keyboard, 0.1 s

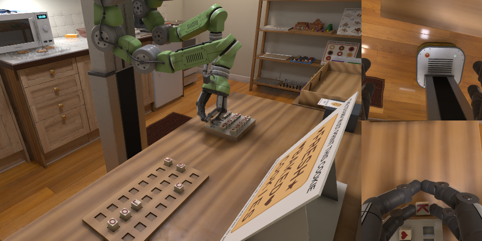R 87 403 796, -29 88 -38, -80 0 60, 0, tips 18 -7 146, 18 6 146, -18 17 147, -18 -15 146. L 158 359 1226, 0 100 0, -46 0 -89, 126, tips 18 74 147, 18 -74 147, -18 -74 147, -18 74 147. Base. Camera 486, -1 46 89, 100 2 0

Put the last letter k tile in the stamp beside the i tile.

R> d11 w19
